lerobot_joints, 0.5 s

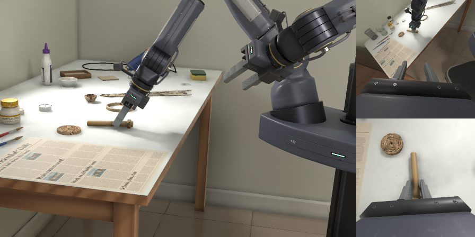R joints 37 30 -2 106 91 -16 88, 437 -535 21, 34 -37 -87, -74 -68 0, 23. L joints -15 32 3 95 41 50 55, 467 -66 235, -1 -80 -60, -89 28 -36, 46. Torso joints 431. Camera 1366 626 463, -69 -67 -28, -71 71 5
{"right_j1.pos": 37.0, "right_j2.pos": 29.7, "right_j3.pos": -2.5, "right_j4.pos": 106.1, "right_j5.pos": 91.0, "right_j6.pos": -15.6, "right_j7.pos": 87.8, "right_grip.pos": 21, "left_j1.pos": -15.5, "left_j2.pos": 32.1, "left_j3.pos": 2.8, "left_j4.pos": 95.0, "left_j5.pos": 41.0, "left_j6.pos": 50.4, "left_j7.pos": 54.5, "left_grip.pos": 42, "t1.pos": 431.4}

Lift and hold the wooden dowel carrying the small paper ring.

{"right_j1.pos": 37.5, "right_j2.pos": 28.2, "right_j3.pos": -1.4, "right_j4.pos": 106.2, "right_j5.pos": 95.4, "right_j6.pos": -16.4, "right_j7.pos": 83.1, "right_grip.pos": 0, "left_j1.pos": -15.5, "left_j2.pos": 32.1, "left_j3.pos": 2.8, "left_j4.pos": 95.0, "left_j5.pos": 41.0, "left_j6.pos": 50.4, "left_j7.pos": 54.5, "left_grip.pos": 42, "t1.pos": 431.5}
